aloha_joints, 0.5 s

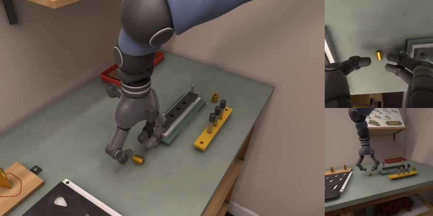R joints 135 22 -127 114 -58 30 -104, 682 -74 908, 1 -1 -100, 19 -98 1, 35, tips 0 -30 158, 15 27 160, -15 27 160. Torso joints 464. Base. Camera 297 172 1403, 60 -50 -62, -61 -79 4
[2.359, 0.385, -2.213, 1.990, -1.017, 0.530, -1.820, 0.23, 0.000, -0.030, 0.158, 0.015, 0.027, 0.160, -0.015, 0.027, 0.160, 0.464, 0.000, 0.000, 0.000]

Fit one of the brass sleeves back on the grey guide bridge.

[2.360, 0.385, -2.222, 1.995, -1.007, 0.524, -2.062, 0.21, 0.000, -0.028, 0.158, 0.015, 0.026, 0.160, -0.015, 0.026, 0.160, 0.465, 0.000, 0.000, 0.000]
